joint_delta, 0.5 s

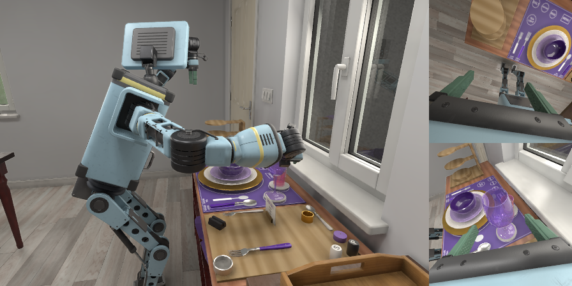R joints 91 73 -66 80 -45 67 -74, 553 -408 199, 32 75 -58, 92 -39 1, 101. L joints 159 50 -86 107 131 -115 68, 354 246 470, 0 0 -100, 0 -100 0, 110. Torso joints 413. Base. Camera 79 -1151 524, 27 92 -29, 96 -28 -1

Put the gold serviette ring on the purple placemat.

R504482473428404477579479 B500500500
